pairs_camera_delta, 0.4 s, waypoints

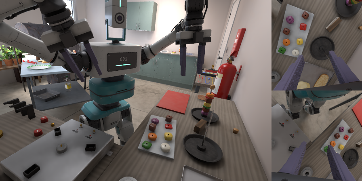R -161 -58 492, 23 72 66, 92 -38 10, 53. L 242 -80 602, 8 94 32, 98 -13 13, 65. Base. Camera 490, 6 -92 -39

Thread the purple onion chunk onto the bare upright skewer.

R: position x=+15 y=+4 z=+36 rotation rx=+19.9 ry=+17.0 rz=+0.6 | L: position x=+52 y=-18 z=+23 rotation rx=+0.7 ry=+16.8 rz=+1.6 | base forward=+0 left=+0 turn_left=+0.0
